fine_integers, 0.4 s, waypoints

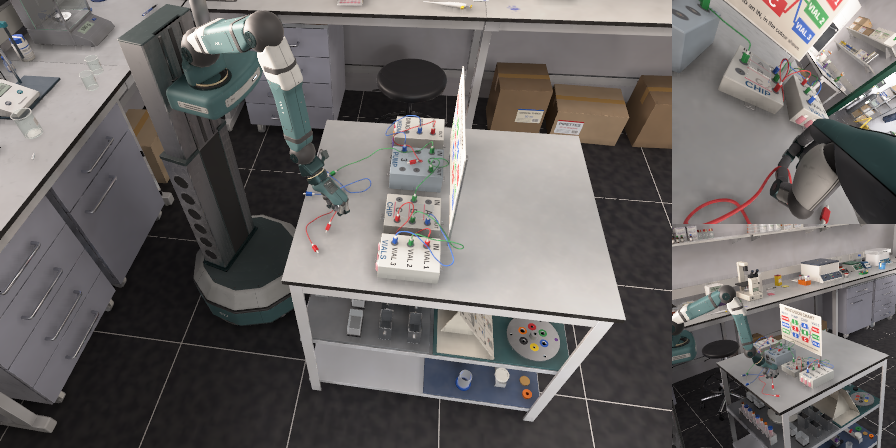R 550 -131 44, -1 0 -100, 96 -29 -1, 0, tips 17 37 106, 20 49 107, 7 45 63. Base. Camera 1007 -1030 1173, -30 58 -76, 91 41 -5
55015,-13112,4374,-25156,-18742,67,0,1747,3726,10628,1970,4850,10712,673,4462,6281,0,0,0

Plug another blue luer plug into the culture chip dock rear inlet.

55157,-13127,4114,-25169,-18745,67,55,1879,4233,10369,2088,4283,10362,672,4438,6296,0,0,-2
